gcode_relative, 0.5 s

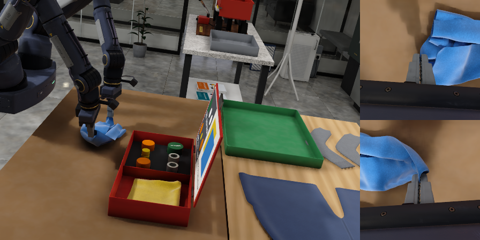R 434 -303 900, 4 28 -96, 0 -96 -28, 2. L 454 -63 877, 3 -7 -100, -15 -99 7, 2. Base. Camera 733 -1647 1573, 0 92 -39, 99 6 13

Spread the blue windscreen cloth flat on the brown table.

T1 G91 G1 X53.9 Y45.5 Z84.0 A3.3 B-5.2 C0.4 S0.0
T2 G91 G1 X50.2 Y48.0 Z88.2 A-7.9 B-4.1 C1.5 S0.1
